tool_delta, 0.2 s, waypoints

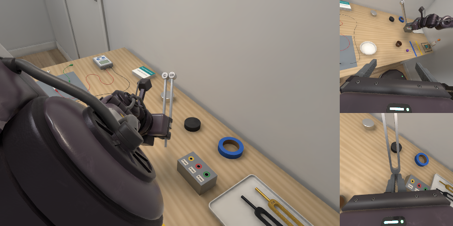R -9 467 479, 43 77 47, 90 -30 -33, 6. L -486 317 562, 75 64 -16, 15 -40 -91, 110. Camera 569, 1 63 78, 100 -1 0

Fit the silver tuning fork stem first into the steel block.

R493510497495515511494 L500500500500500500500
